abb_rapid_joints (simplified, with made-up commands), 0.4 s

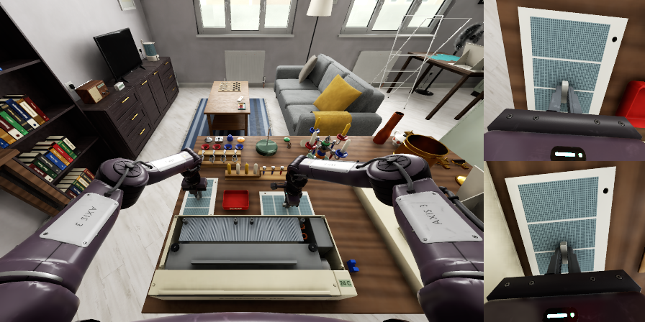R joints 80 24 -125 61 -51 10 43, 555 -226 23, 0 0 -100, 100 0 0, 11. L joints 76 12 -127 37 -53 21 -54, 607 225 25, -1 0 -100, 0 -100 0, 11. Torso joints 781. Base. Head 0 45. Camera 140 0 754, 70 0 -71, 0 -100 0
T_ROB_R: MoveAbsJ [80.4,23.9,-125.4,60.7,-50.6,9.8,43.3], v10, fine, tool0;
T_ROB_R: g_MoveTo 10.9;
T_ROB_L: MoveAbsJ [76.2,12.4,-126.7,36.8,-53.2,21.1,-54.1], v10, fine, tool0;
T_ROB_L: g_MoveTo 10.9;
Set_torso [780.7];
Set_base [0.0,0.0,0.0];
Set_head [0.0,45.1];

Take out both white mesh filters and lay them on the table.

T_ROB_R: MoveAbsJ [79.7,23.4,-125.4,59.8,-50.2,10.0,43.0], v20, fine, tool0;
T_ROB_R: g_MoveTo 32.9;
T_ROB_L: MoveAbsJ [75.3,11.3,-127.3,34.8,-52.7,21.9,-54.7], v20, fine, tool0;
T_ROB_L: g_MoveTo 33.4;
Set_base [0.1,-0.2,0.0];
